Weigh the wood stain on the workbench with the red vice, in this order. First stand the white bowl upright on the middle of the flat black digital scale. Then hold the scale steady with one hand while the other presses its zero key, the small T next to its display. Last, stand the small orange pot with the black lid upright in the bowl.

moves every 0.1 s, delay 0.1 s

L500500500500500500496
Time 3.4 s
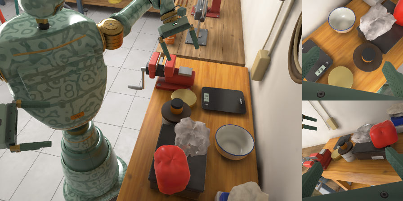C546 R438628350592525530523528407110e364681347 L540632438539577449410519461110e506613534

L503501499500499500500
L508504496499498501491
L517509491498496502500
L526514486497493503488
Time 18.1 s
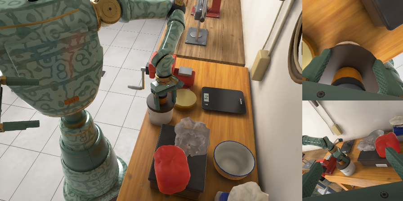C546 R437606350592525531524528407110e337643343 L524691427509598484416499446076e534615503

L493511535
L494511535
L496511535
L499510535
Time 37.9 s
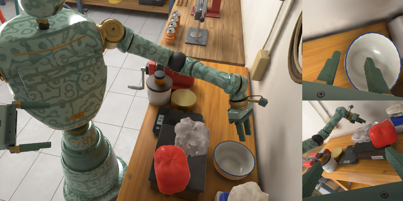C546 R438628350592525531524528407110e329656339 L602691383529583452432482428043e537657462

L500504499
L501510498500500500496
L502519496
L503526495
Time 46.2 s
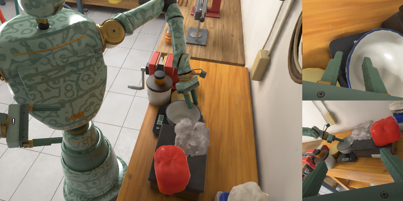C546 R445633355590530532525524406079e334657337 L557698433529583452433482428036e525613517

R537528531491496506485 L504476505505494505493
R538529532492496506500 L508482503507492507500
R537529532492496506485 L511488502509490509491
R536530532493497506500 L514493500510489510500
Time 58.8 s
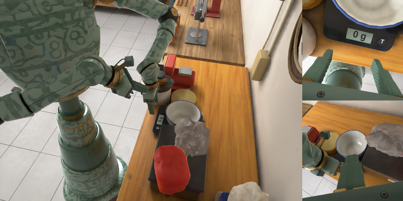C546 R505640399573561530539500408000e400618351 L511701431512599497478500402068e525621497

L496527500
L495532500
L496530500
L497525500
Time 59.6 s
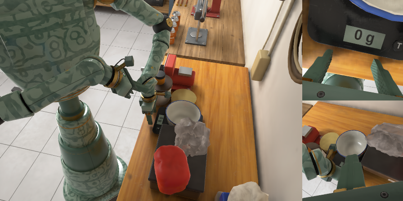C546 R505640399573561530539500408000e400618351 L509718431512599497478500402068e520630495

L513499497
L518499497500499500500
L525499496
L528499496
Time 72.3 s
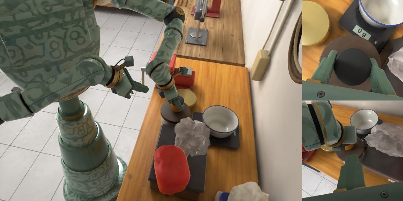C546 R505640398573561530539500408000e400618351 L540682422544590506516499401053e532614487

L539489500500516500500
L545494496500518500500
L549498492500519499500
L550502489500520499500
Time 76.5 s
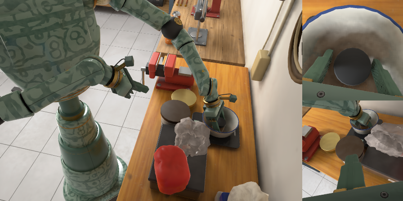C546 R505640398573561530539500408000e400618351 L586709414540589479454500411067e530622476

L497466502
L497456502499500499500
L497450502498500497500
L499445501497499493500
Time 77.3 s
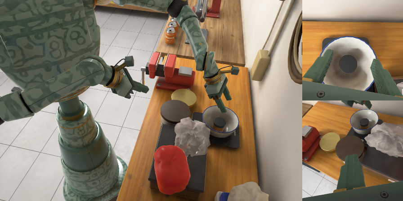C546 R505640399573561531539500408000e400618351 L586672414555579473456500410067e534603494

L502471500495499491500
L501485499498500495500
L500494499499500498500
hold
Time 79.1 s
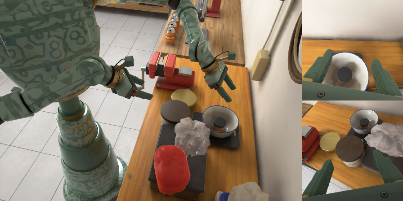C546 R505640398573561530539500408070e400618351 L587661413564571469457500410067e534601497

done
